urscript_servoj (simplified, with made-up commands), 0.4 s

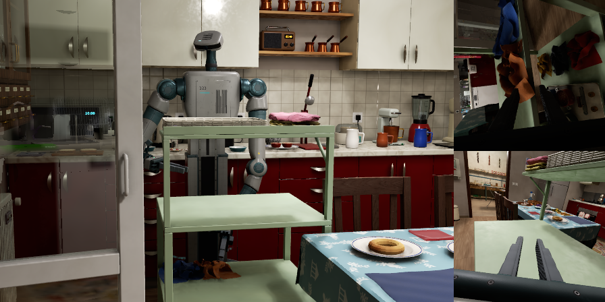R joints -5 28 5 110 -82 59 -65, 533 -209 943, 49 85 -17, 87 -50 0, 28. L joints 11 3 -90 39 -82 -48 58, 425 -16 478, 84 -30 -45, -47 0 -88, 44. Torso joints 790. Base. Camera 2793 -467 1301, -97 20 -12, 20 98 1
right: servoj([-0.0786, 0.4973, 0.0793, 1.9238, -1.4306, 1.0359, -1.1425])
right: rq_move(199)
left: servoj([0.1925, 0.0576, -1.5754, 0.6766, -1.4332, -0.8448, 1.0139])
left: rq_move(168)
set_torso([0.790])
set_base([0.000, 0.000, 0.0000])

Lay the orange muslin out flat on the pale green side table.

left: servoj([0.1916, 0.0577, -1.5747, 0.6758, -1.4320, -0.8437, 1.0122])
left: rq_move(200)
set_base([0.000, 0.000, 0.0003])
